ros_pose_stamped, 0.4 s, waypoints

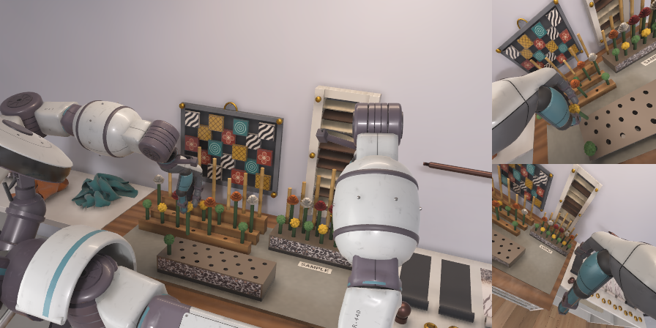R 488 -627 370, 0 0 -100, 100 0 0, 119, tips 21 -14 152, 30 130 154, 6 130 155. L 631 -137 198, -1 -1 -100, -100 2 1, 21, tips 20 -37 153, 31 -79 153, 5 -77 150. Base. Camera -540 -725 860, 87 31 -38, 36 -93 5
right_pose: {position: {x: 0.4882, y: -0.6269, z: 0.3703}, orientation: {x: -0.707, y: -0.707, z: 0.000, w: 0.000}}
right_gripper: {position: 0.1190}
right_thumb: {thumb_x: 0.0213, thumb_y: -0.0136, thumb_z: 0.1519}
right_index: {index_x: 0.0299, index_y: 0.1296, index_z: 0.1536}
right_middle: {middle_x: 0.0057, middle_y: 0.1302, middle_z: 0.1545}
left_pose: {position: {x: 0.6312, y: -0.1375, z: 0.1980}, orientation: {x: 0.701, y: -0.713, z: -0.001, w: 0.008}}
left_gripper: {position: 0.0208}
left_thumb: {thumb_x: 0.0200, thumb_y: -0.0369, thumb_z: 0.1532}
left_index: {index_x: 0.0309, index_y: -0.0793, index_z: 0.1529}
left_middle: {middle_x: 0.0054, middle_y: -0.0769, middle_z: 0.1505}
base: {forward: 0.0000, left: 0.0000, turn_left: 0.000}

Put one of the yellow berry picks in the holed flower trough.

right_pose: {position: {x: 0.4880, y: -0.6271, z: 0.3701}, orientation: {x: -0.707, y: -0.707, z: 0.000, w: 0.000}}
left_pose: {position: {x: 0.5565, y: -0.1617, z: 0.1904}, orientation: {x: 0.701, y: -0.713, z: -0.008, w: 0.017}}
left_gripper: {position: 0.0063}
left_thumb: {thumb_x: 0.0210, thumb_y: -0.0453, thumb_z: 0.1513}
left_index: {index_x: 0.0308, index_y: -0.0745, index_z: 0.1514}
left_middle: {middle_x: 0.0057, middle_y: -0.0734, middle_z: 0.1486}
base: {forward: 0.0000, left: 0.0001, turn_left: 0.000}
